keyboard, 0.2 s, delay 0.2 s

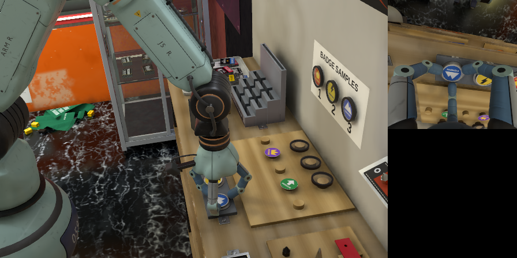R -1 614 668, 0 100 0, 21 0 98, 39, tips 0 -28 132, 24 14 132, -24 14 132. Base. Camera 629, -5 54 84, 100 9 0

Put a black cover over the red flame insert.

> d3 r18 w2 e1
